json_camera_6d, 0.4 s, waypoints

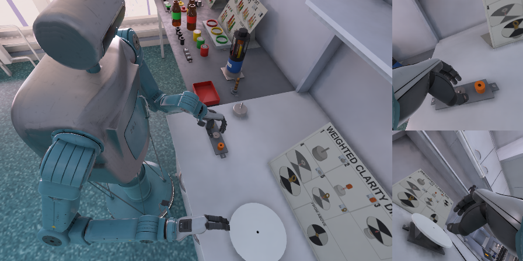R 75 301 646, 82 32 47, 57 -45 -69, 34, tips 15 22 124, 21 71 125, 4 71 125. L 92 10 917, 13 77 62, -85 41 -33, 39, tips 15 -20 124, 21 -74 125, 4 -74 125. Base. Camera 825, 5 -56 -83
{"right": {"position": [0.075, 0.301, 0.646], "rotation": [0.006, -0.833, 0.553, 0.569, -0.452, -0.687], "gripper": 0.034, "thumb": [0.015, 0.022, 0.124], "index": [0.021, 0.071, 0.125], "middle": [0.004, 0.071, 0.125]}, "left": {"position": [0.092, 0.010, 0.917], "rotation": [0.510, 0.486, -0.709, -0.851, 0.408, -0.332], "gripper": 0.039, "thumb": [0.015, -0.020, 0.124], "index": [0.021, -0.074, 0.125], "middle": [0.004, -0.074, 0.125]}, "base": [0.000, 0.000, 0.000]}

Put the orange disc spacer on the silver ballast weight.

{"right": {"position": [0.076, 0.300, 0.646], "rotation": [0.006, -0.832, 0.555, 0.568, -0.454, -0.686], "gripper": 0.034, "thumb": [0.015, 0.022, 0.124], "index": [0.021, 0.072, 0.126], "middle": [0.004, 0.071, 0.125]}, "left": {"position": [0.109, 0.059, 0.921], "rotation": [0.510, 0.486, -0.709, -0.849, 0.417, -0.325], "gripper": 0.038, "thumb": [0.015, -0.020, 0.124], "index": [0.021, -0.073, 0.125], "middle": [0.004, -0.074, 0.125]}, "base": [0.000, 0.000, 0.000]}
